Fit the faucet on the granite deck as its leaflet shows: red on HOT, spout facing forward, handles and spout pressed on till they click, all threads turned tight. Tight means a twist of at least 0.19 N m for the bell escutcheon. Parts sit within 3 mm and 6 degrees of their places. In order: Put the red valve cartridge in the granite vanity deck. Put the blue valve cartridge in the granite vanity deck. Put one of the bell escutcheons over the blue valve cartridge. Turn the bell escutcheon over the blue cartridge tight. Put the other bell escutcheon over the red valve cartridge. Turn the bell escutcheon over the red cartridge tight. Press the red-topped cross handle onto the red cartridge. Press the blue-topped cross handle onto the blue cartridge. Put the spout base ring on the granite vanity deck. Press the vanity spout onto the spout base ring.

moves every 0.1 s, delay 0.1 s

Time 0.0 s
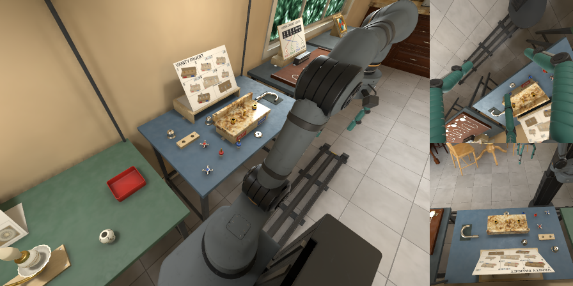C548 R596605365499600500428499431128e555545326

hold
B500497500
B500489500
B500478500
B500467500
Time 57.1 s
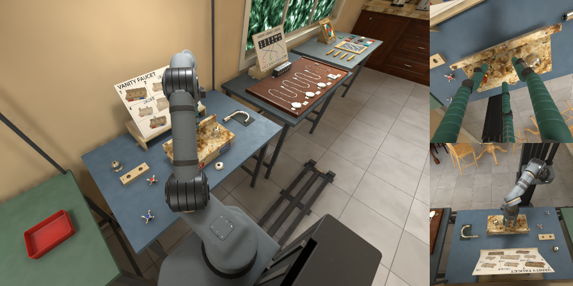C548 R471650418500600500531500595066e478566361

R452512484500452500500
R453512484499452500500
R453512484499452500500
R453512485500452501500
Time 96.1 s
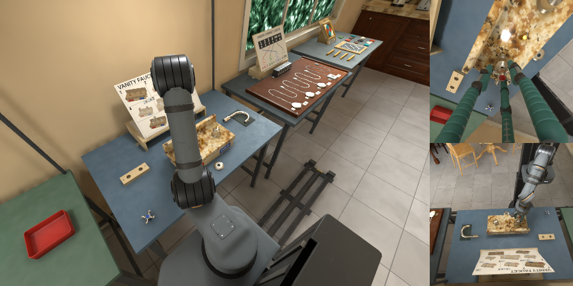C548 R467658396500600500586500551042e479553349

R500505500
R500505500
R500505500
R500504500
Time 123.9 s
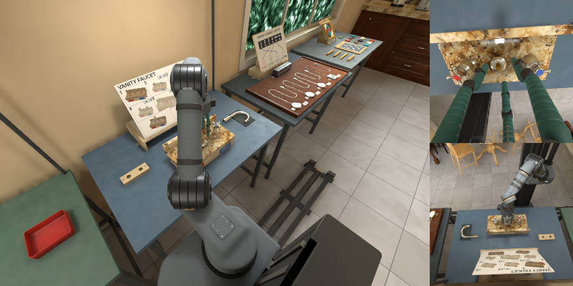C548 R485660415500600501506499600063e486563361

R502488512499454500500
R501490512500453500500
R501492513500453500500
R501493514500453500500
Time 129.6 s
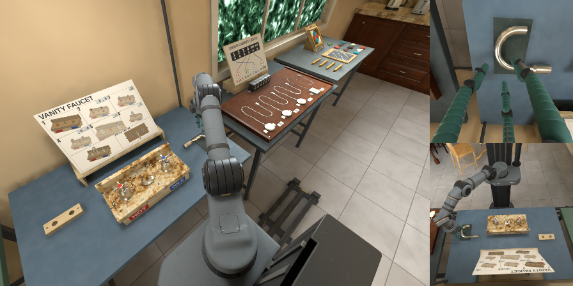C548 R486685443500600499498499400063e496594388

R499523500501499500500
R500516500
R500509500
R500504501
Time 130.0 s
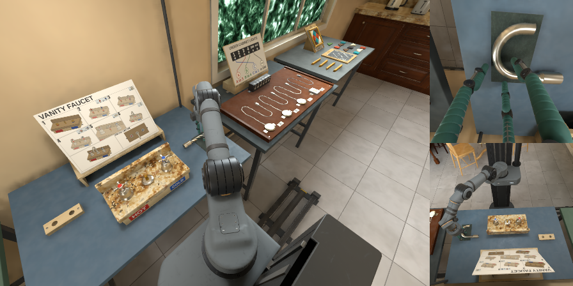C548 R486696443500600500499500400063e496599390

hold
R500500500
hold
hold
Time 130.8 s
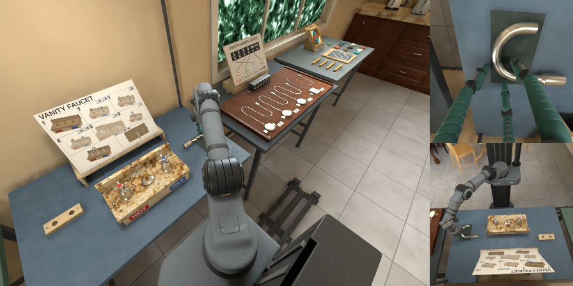C548 R486697443500600500499500400054e496600390

R500500500500500500464
hold
hold
hold
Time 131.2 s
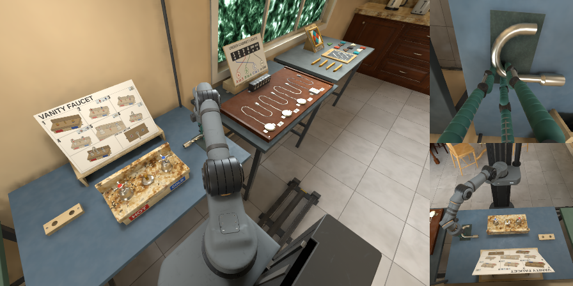C548 R486697443500600500499500400026e496600390

hold
hold
hold
hold
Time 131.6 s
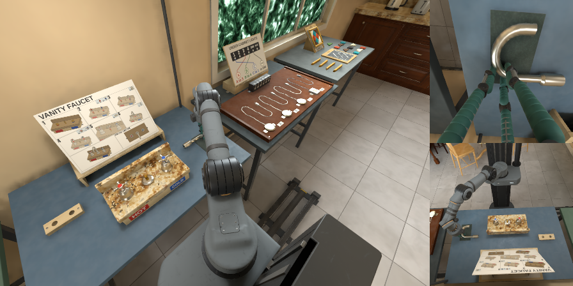C548 R486697443500600500500500400025e496600390

hold
hold
R500491501
R500480501
R500465499
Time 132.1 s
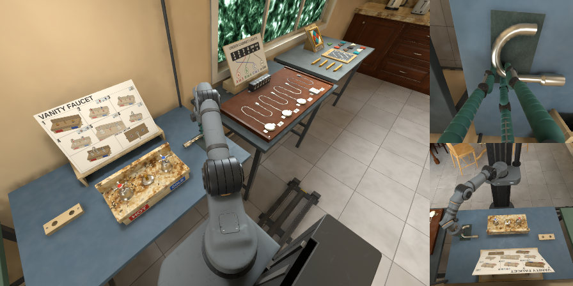C548 R486696443500600501500501400024e496599389

R500454498
R500448497
R499447496
R496447493
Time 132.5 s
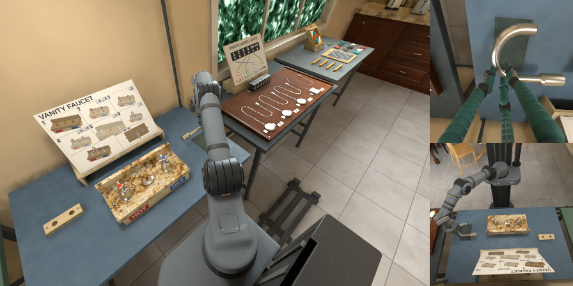C548 R486677443500600501500501400024e496588386

R493448489500500499500
R489450484505500493500
R486453478511500488500
R481457472513500485500
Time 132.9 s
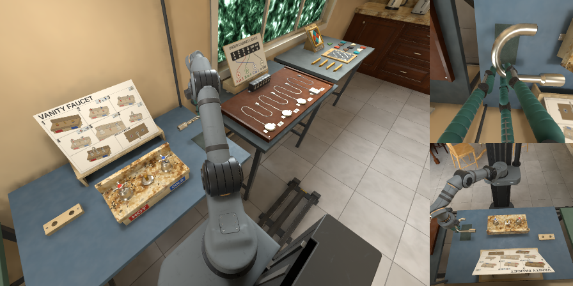C548 R483655439504600505500505400024e493574378

R479461467513500484500
R477468465513501484500
R475474462513501485500
R473479459513500485500
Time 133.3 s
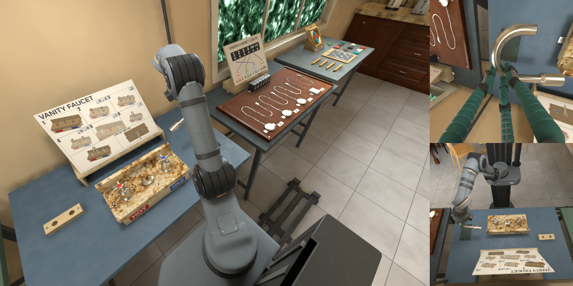C548 R475639425526593527503527404024e482555355

R472483458513500484500
R472485457513501484500
R471486457514501485500
R472487457514501485500
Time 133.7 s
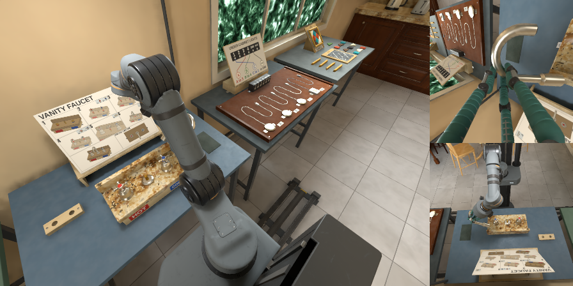C548 R464631407546576546512546412024e468550337

R472487456514501484500
R471486456514501484500
R471486456514501485500
R471487456515500485500
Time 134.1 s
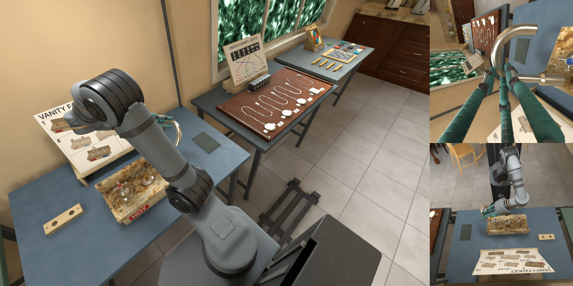C548 R452625389561552560524560424024e450553325

R472489456515500484500
R472492456515500484500
R472496456514500485500
R473503457513500486500
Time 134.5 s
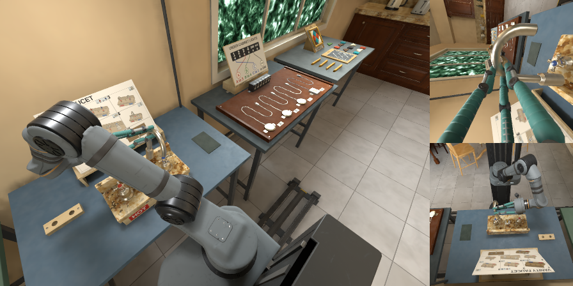C548 R440620369570521568539569439024e429563311

R476511461511500488500
R482520471507500493500
R489525482
R496522492
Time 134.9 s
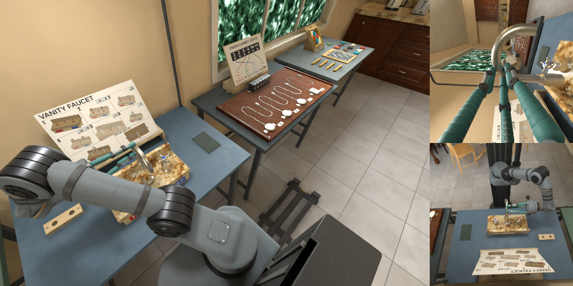C548 R429624353572498570551570450024e413580299

R499515498
R500507500
R500502500
hold
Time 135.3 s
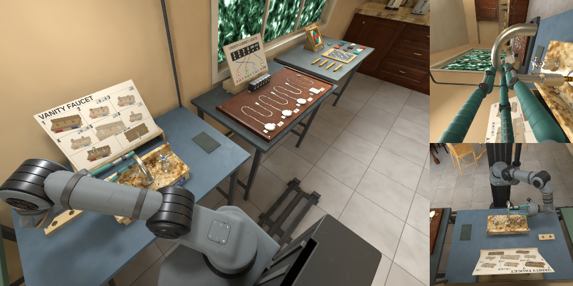C548 R428632350572498570551570450024e409586297

hold
hold
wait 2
R502500501
R503500502499499499500
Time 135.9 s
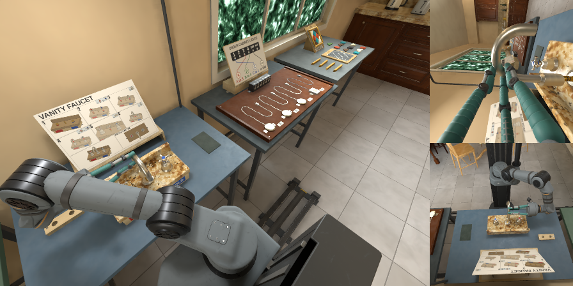C548 R428632350572498570550570450024e409586297

R504501503498499500500
R504502502
R502504501
R500505500
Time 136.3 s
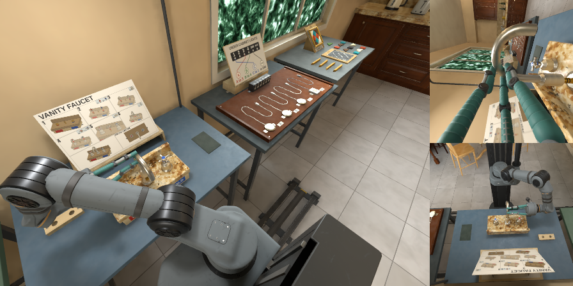C548 R429633351571500570551570449024e410585298

R500505499
R500504499
R500504500
R501505500
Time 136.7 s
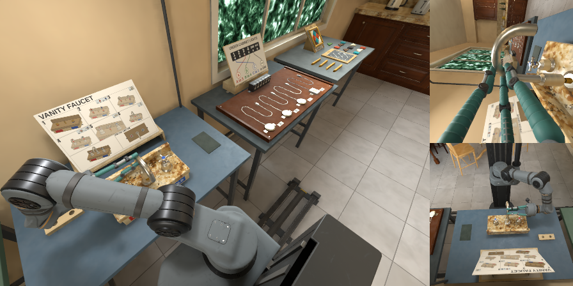C548 R429635351571500570551570449024e409587298

R501505500
R500505500
R500505500
R500504500
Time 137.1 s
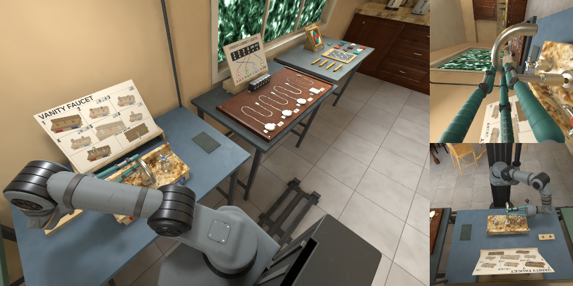C548 R429638351571500570551570449024e409589298

R500504500
R500505500
R501505500
R501505499
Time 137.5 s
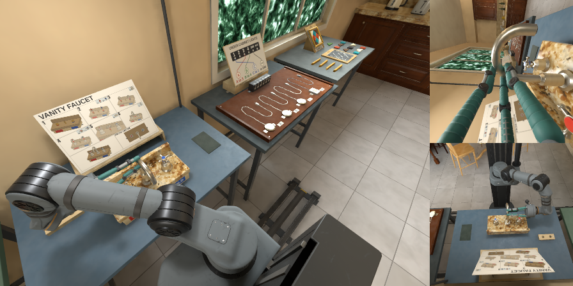C548 R429640351571500570551570449024e408591298

R500505499
R500504500
R500504500
R500505501499500499500
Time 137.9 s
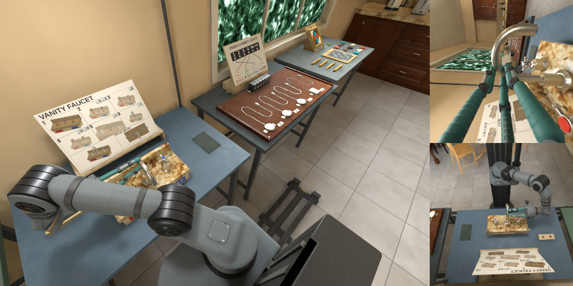C548 R429642351571499570551570450024e407593298

R500505501
R500503501
R500501500
R501500500
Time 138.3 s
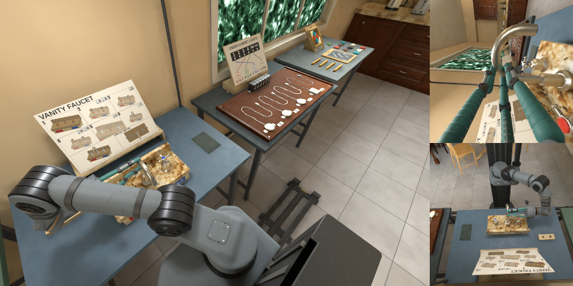C548 R429642351571499571551569450024e407593298

R501498499
hold
hold
hold
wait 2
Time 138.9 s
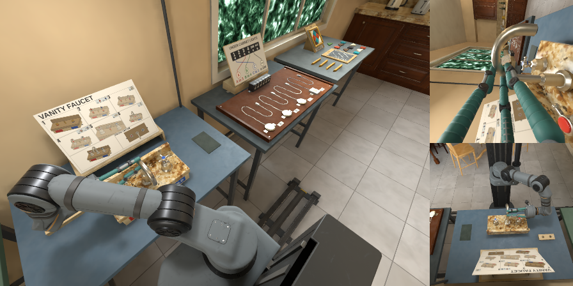C548 R429642351571499571551569449024e408593298

R501499499
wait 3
R500499500
hold
hold
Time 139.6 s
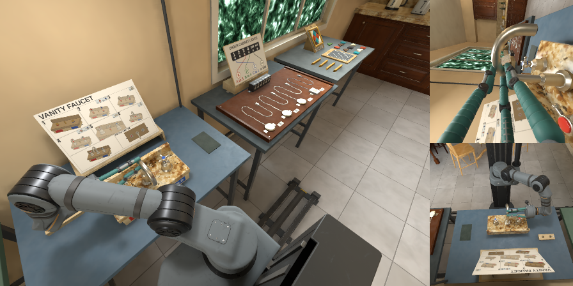C548 R429642352571499571551569449024e407593298

hold
R500500500500500500527
hold
hold
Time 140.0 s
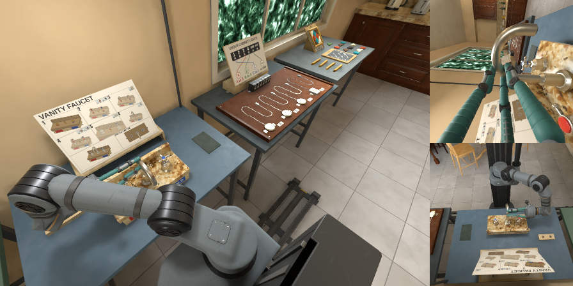C548 R429642352571499571551569449028e407593298

hold
hold
hold
R500500499
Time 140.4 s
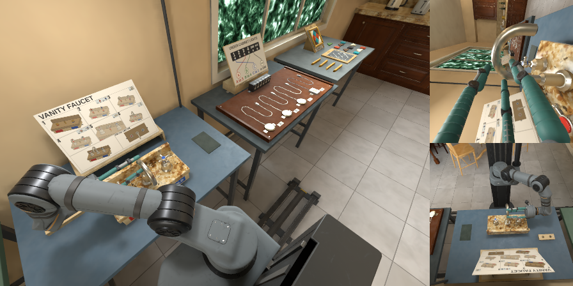C548 R429642352571499571551569449052e407593298

R496499495
R491498489500500501500
R483495481498500503500
R476491475495500506500
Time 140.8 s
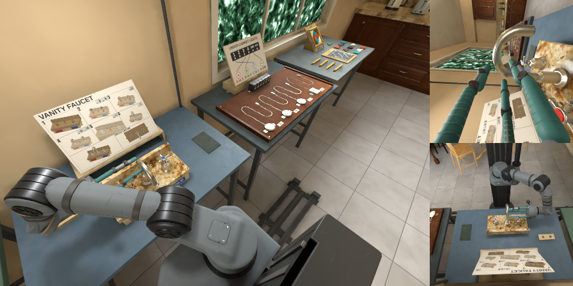C548 R426641348571501570550569448052e407593296

R477485477492500508500
R482480483492500508500
R489483490494500506500
R494489494496500504500
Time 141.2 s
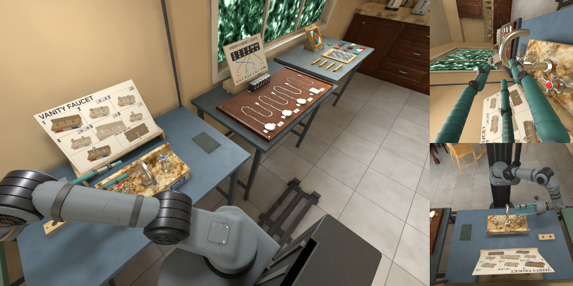C548 R417634339570517569542569441052e409585289

R496495497
hold
R500500500
hold
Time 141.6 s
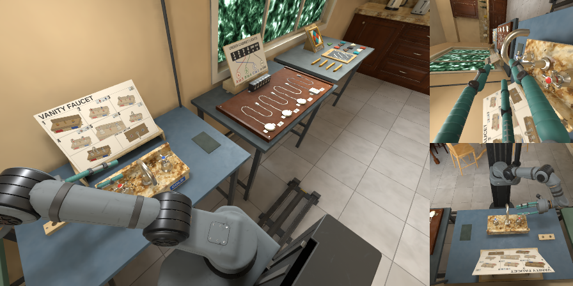C548 R415632338570521569540568439052e410581288

hold
hold
hold
hold
